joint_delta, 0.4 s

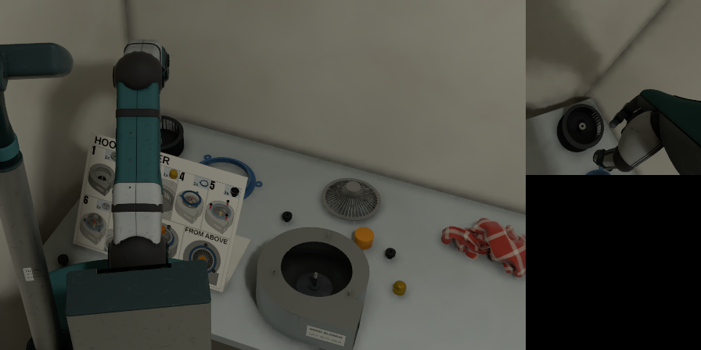R joints 6 40 86 17 0, 723 -54 259, -1 0 -100, 99 -10 -1, 26, tips 15 19 125, 15 75 126, 6 44 74. Torso joints 727. Base. Camera -961 -40 1569, 72 -13 -68, -15 -99 4

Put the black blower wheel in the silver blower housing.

R500670318506500499t500500500i500500500m500500499 B500500500
